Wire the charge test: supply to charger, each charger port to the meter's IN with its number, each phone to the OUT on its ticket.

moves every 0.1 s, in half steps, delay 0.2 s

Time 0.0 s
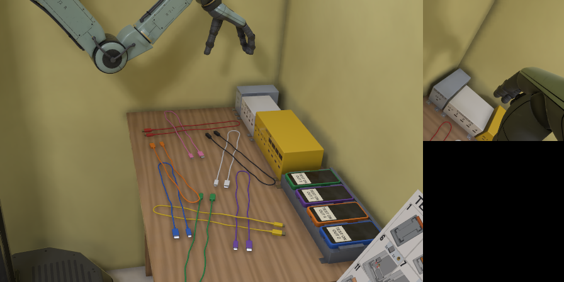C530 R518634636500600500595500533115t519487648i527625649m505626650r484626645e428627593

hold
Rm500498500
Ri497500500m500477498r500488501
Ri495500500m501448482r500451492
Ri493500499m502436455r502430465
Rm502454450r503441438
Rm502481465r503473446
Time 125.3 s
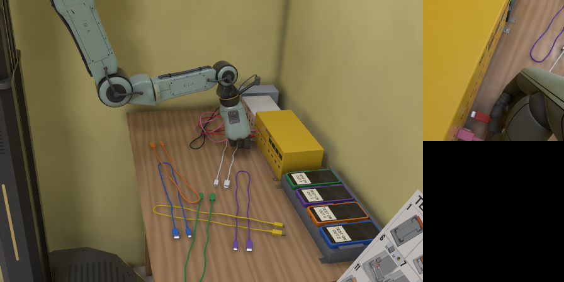C530 R537704609523580556513554417000t521546629i525564631m508552585r487549575e434647577

R504490500489500522500
R507488501487502527500
R505490502487502527500
R503492501492500515500
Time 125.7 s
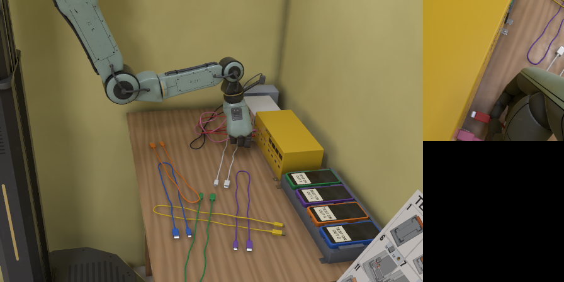C530 R537703609512585551506550414000t521546629i525564631m508552584r487549574e442643580

hold
hold
hold
R501500497509500504500
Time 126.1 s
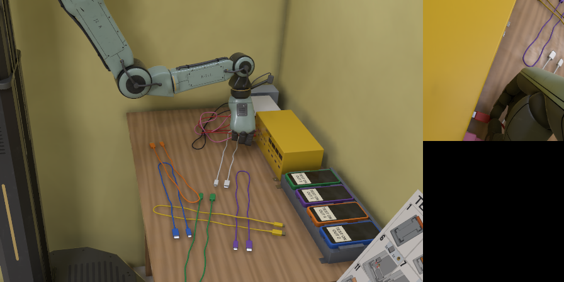C530 R537702609506588548502548412000t521546629i525564631m508552584r487549574e447641582

R501502497515500508500
R501500497510500506500
R502500499
R505500502
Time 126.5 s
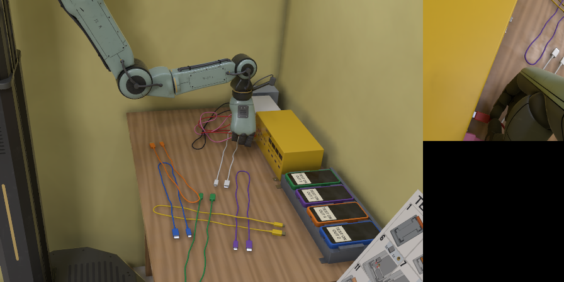C530 R537702609503584553500553415000t521546629i525564631m508552584r487549574e448641581

R506500503
R508498503
R507498501
hold
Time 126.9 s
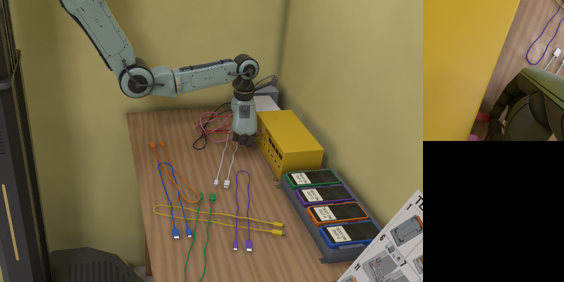C530 R538702609503584554500554416000t521546629i525564631m508552584r487549574e449640581

R503500501502500499500t502504498
Rt502505498i501495497
hold
R504498500500498500500t502504498i501496498
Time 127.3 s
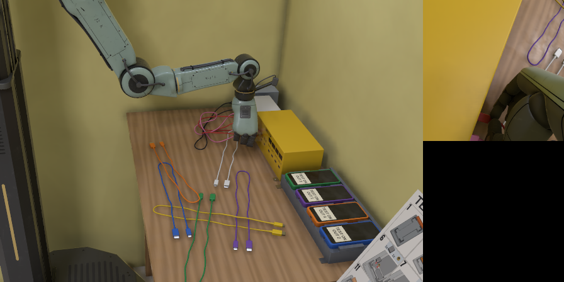C530 R539702609503584554500554416000t521546629i525564631m508552584r487549574e450640581

R505496502501494497500m500500501r500500501
R509496504503490496500
R514496504503492496500t502505498i501495497
R516496505
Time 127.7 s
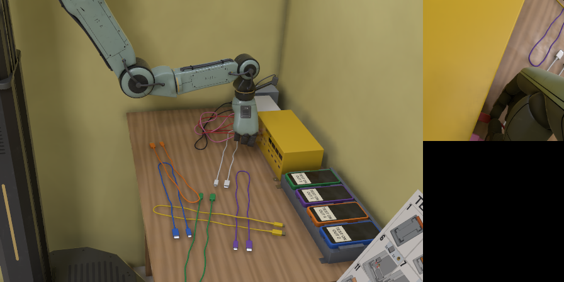C530 R539701610502583555505555417000t521546629i525564631m508552584r487549575e449640581

R519496506
R522496507t502506497i501493496m500500499r500500499
R522496507
R517496507t503507496i501491495
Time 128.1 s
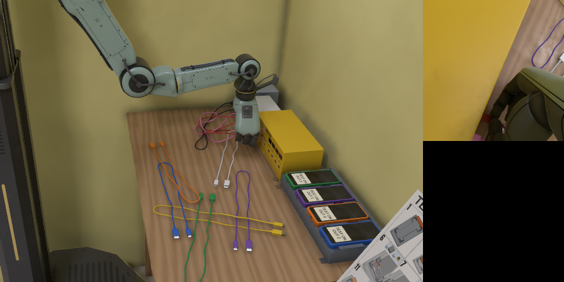C530 R540701610501583555506555417000t520547629i525565631m508552585r487549575e450640581

R505500504
R498500501t504508496i502490495m500500499r500500499
R498500501
Rt503509495i502489494m500500498r500501498
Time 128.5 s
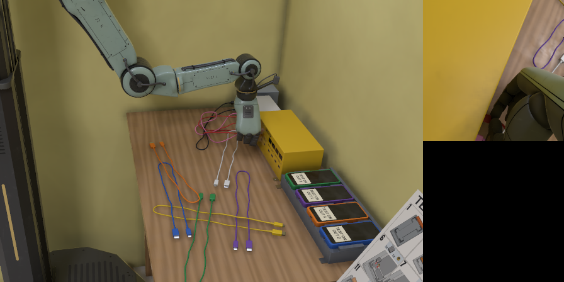C530 R541701610502583556506555417000t520547629i525565631m508552584r487549574e450640581

hold
Rt503511494i503488493
hold
Rt502507496i501493495m500500501r500499501
R500500500t502499498i500502498m500500505r500499505
